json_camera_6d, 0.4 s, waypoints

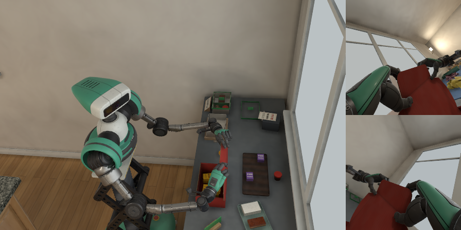R 258 287 1729, 60 -18 78, 12 -95 -30, 46, tips 17 16 125, 23 77 125, 6 77 125, -10 40 66, -21 39 60. L 289 181 1855, 31 85 -42, 1 44 90, 45, tips 18 -16 124, 24 -77 125, 6 -76 125, -10 -40 66, -21 -39 59. Base. Camera 1607, -10 -76 -64
{"right": {"position": [0.258, 0.287, 1.729], "rotation": [-0.794, -0.273, 0.543, 0.118, -0.946, -0.303], "gripper": 0.046, "thumb": [0.017, 0.016, 0.125], "index": [0.023, 0.077, 0.125], "middle": [0.006, 0.077, 0.125], "ring": [-0.010, 0.040, 0.066], "little": [-0.021, 0.039, 0.060]}, "left": {"position": [0.289, 0.181, 1.855], "rotation": [-0.950, 0.284, -0.130, 0.008, 0.440, 0.898], "gripper": 0.045, "thumb": [0.018, -0.016, 0.124], "index": [0.024, -0.077, 0.125], "middle": [0.006, -0.076, 0.125], "ring": [-0.010, -0.040, 0.066], "little": [-0.021, -0.039, 0.059]}, "base": [0.000, 0.000, 0.000]}

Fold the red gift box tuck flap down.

{"right": {"position": [0.253, 0.289, 1.734], "rotation": [-0.754, -0.075, 0.653, -0.134, -0.955, -0.265], "gripper": 0.047, "thumb": [0.013, 0.016, 0.125], "index": [0.024, 0.078, 0.125], "middle": [0.006, 0.079, 0.125], "ring": [-0.010, 0.041, 0.066], "little": [-0.021, 0.039, 0.060]}, "left": {"position": [0.283, 0.183, 1.859], "rotation": [-0.897, 0.439, 0.042, 0.263, 0.457, 0.850], "gripper": 0.048, "thumb": [0.011, -0.015, 0.124], "index": [0.023, -0.079, 0.125], "middle": [0.006, -0.079, 0.125], "ring": [-0.010, -0.040, 0.066], "little": [-0.022, -0.039, 0.059]}, "base": [0.000, 0.000, 0.000]}
